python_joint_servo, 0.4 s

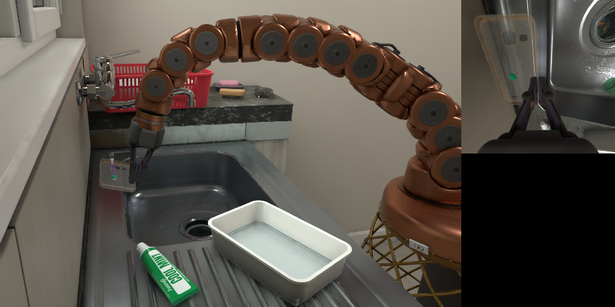R joints 28 20 -9 9 13 23 76, 769 -172 74, 26 0 -96, -96 1 -26, 1. Torso joints 532. Camera 812 666 448, -29 -89 -35, -95 30 4
arm.servo_j([0.490, 0.347, -0.160, 0.157, 0.224, 0.397, 1.331])
arm.gripper.move(0.001)
torso.move(0.532)

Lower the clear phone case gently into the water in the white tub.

arm.servo_j([0.480, 0.330, -0.165, 0.177, 0.241, 0.390, 1.315])
arm.gripper.move(0.000)
